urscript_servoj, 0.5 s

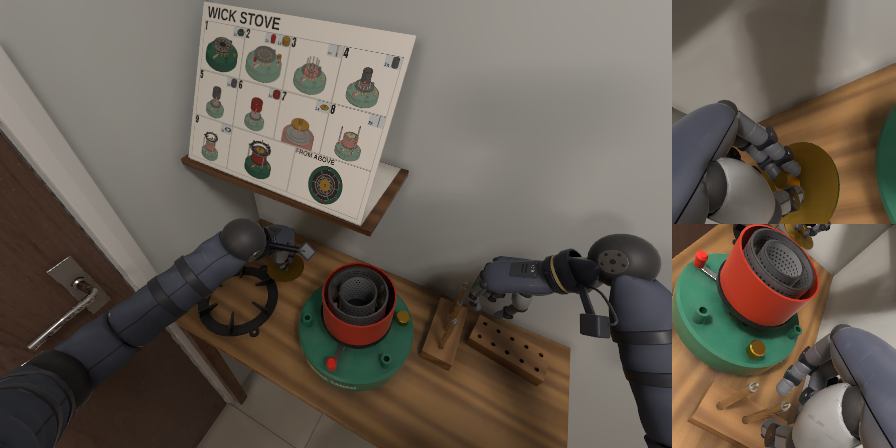R joints 19 31 -9 107 66 -94 -44, 471 -209 235, 0 0 -100, 32 95 0, 12, tips 15 27 124, 15 66 125, 6 44 74, -10 40 66, -21 39 60. L joints 25 36 -36 106 21 -73 39, 550 206 180, 1 0 -100, -100 4 -1, 8, tips 15 -36 124, 21 -57 125, 4 -60 125, -12 -52 121, -27 -55 110. Torso joints 829. Base. Camera 129 14 771, 68 12 -72, 18 -98 0
servoj([0.3369, 0.5378, -0.1593, 1.8677, 1.1502, -1.6330, -0.7759]) # right
rq_move(222) # right
set_thumb([0.015, 0.027, 0.124]) # right
set_index([0.015, 0.066, 0.125]) # right
set_middle([0.006, 0.044, 0.074]) # right
set_ring([-0.010, 0.040, 0.066]) # right
set_little([-0.021, 0.039, 0.060]) # right
servoj([0.4329, 0.6276, -0.6326, 1.8521, 0.3695, -1.2725, 0.6731]) # left
rq_move(235) # left
set_thumb([0.015, -0.036, 0.124]) # left
set_index([0.021, -0.057, 0.125]) # left
set_middle([0.004, -0.060, 0.125]) # left
set_ring([-0.012, -0.052, 0.121]) # left
set_little([-0.027, -0.055, 0.110]) # left
set_torso([0.829])
set_base([0.000, 0.000, 0.0000])

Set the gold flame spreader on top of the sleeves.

servoj([0.3384, 0.5382, -0.1590, 1.8666, 1.1506, -1.6336, -0.7764]) # right
rq_move(224) # right
set_thumb([0.014, 0.027, 0.124]) # right
set_middle([0.006, 0.043, 0.074]) # right
servoj([0.4581, 0.5276, -0.7275, 2.1624, 0.2634, -1.6348, 0.8367]) # left
rq_move(255) # left
set_thumb([0.018, -0.054, 0.117]) # left
set_index([0.021, -0.045, 0.121]) # left
set_middle([0.005, -0.053, 0.122]) # left
set_ring([-0.012, -0.053, 0.121]) # left
set_base([0.000, 0.000, -0.0002])
